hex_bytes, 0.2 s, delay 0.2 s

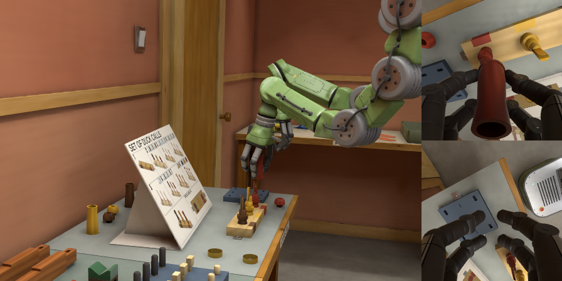R 233 294 1785, 0 100 0, 76 0 -64, 14, tips 18 -15 147, 18 15 147, -18 15 147, -18 -15 147. L 139 340 1585, -19 98 12, -58 -1 -81, 25, tips 19 20 147, 18 -21 147, -18 -5 142, -18 6 142. Base. Camera 1301, 0 15 99, 100 -3 0

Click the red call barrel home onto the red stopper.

800800800800800800E3B8008008008008008008008008008008008007FE802806800800800EB88008138088007ED80D8007E880D80081380D800800800
